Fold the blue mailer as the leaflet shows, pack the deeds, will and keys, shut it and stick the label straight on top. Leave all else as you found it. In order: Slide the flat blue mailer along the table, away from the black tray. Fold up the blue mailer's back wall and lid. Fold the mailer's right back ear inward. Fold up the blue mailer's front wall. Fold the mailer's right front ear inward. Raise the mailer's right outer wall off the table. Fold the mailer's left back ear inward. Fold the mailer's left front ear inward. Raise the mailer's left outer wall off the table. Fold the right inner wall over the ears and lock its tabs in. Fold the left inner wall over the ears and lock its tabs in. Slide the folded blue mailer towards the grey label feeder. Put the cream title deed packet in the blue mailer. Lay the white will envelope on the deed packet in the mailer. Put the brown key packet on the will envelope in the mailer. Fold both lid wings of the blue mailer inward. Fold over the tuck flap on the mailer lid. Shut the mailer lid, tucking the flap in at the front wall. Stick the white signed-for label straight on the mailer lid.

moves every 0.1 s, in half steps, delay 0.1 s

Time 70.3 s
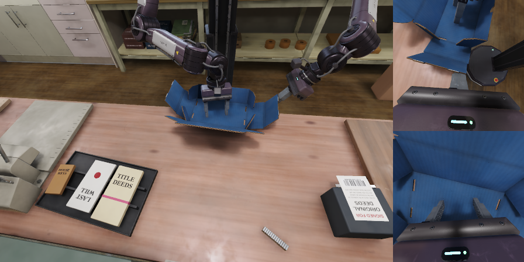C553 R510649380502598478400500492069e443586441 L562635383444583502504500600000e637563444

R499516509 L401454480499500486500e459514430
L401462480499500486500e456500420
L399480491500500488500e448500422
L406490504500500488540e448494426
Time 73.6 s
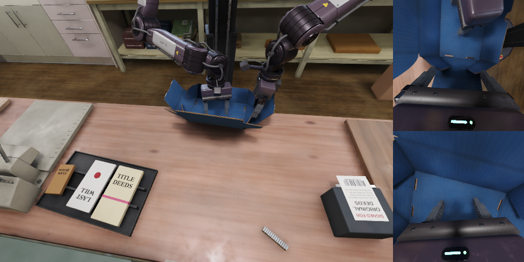C553 R510647381502598479400500492070e445587443 L544633377484599503522501597110e619541403

R496434502498498499500e606536568
R475432511493494500500e611530605 L498502503
R448438523488490500500e569512609 L499502506
R423448530487486499500e492498590
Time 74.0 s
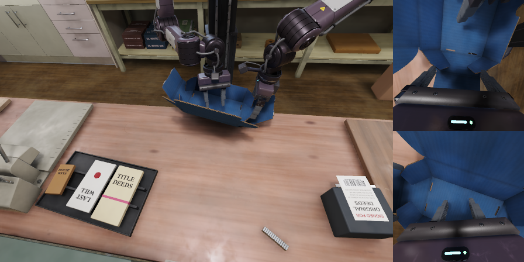C553 R505633383505597475401501487050e464593462 L544634377485599504522500597110e618541403

R410456529483484497500e430484578
R406458527480484498500e400472574 L496502500500500500473
R410460529480484498500e383456571
R415462527481488496500e374434571
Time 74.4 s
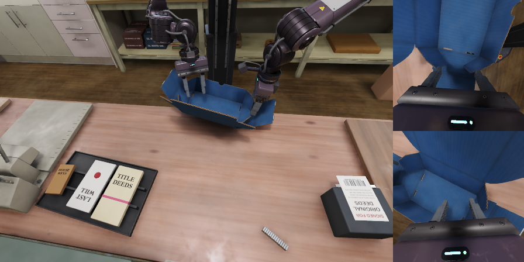C553 R485624389510592463403501474050e445587480 L544634378485599504523499597081e618541403

R418470522483498497500e393420577
R421484517487514499500
R421494513489528499500
R419498509489534499500
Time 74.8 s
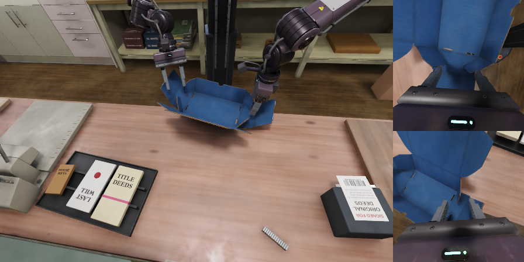C553 R467620393509588453402500482050e429570497 L544634378485599504522499597081e618541403

R419500509488536500500
R423504509488536500500
R436514507490534501500
R463536504490534501500e547502531
